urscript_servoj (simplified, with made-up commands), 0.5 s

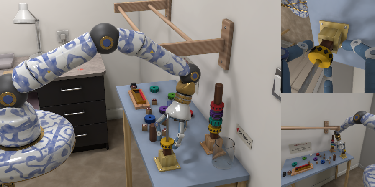R joints -15 59 -1 66 -12 75 33, 570 75 92, -26 -29 -92, 95 -26 -19, 64, tips 0 -40 147, 33 19 146, -35 21 146. Torso joints 533. Base. Camera 492 -912 799, -2 89 -46, 100 2 -1
servoj([-0.2639, 1.0269, -0.0232, 1.1460, -0.2087, 1.3126, 0.5697])
rq_move(141)
set_thumb([0.000, -0.040, 0.147])
set_index([0.033, 0.019, 0.146])
set_middle([-0.035, 0.021, 0.146])
set_torso([0.533])
set_base([0.000, 0.000, 0.0000])

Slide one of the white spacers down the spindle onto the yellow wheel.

servoj([-0.2642, 1.0082, -0.0235, 1.1433, -0.2076, 1.3338, 0.5648])
rq_move(139)
set_index([0.035, 0.020, 0.146])
set_middle([-0.036, 0.021, 0.146])
